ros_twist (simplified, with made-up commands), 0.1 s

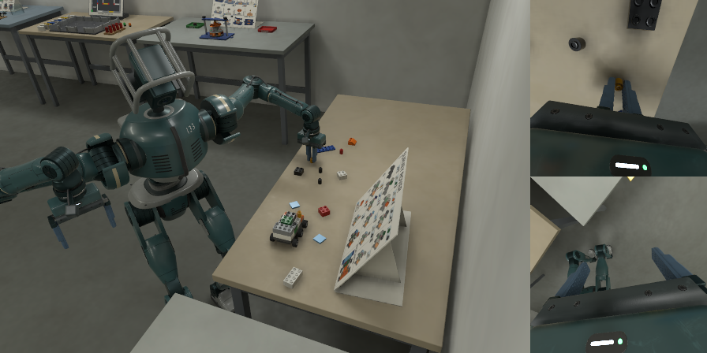R 369 -361 306, 0 0 -100, 0 -100 0, 110. L 149 564 21, 1 0 -100, -94 -33 -1, 14. Base. Camera 1295 -411 996, -69 44 -58, 58 81 -7

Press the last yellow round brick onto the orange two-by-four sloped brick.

right_twist: {linear: {x: 0.000, y: 0.000, z: 0.000}, angular: {x: 0.00, y: 0.00, z: 0.00}}
right_gripper: {position: 0.110}
left_twist: {linear: {x: 0.033, y: -0.039, z: 0.060}, angular: {x: 0.00, y: 0.00, z: 0.09}}
left_gripper: {position: 0.000}
cmd_vel: {linear: {x: 0.000, y: 0.000}, angular: {z: 0.00}}
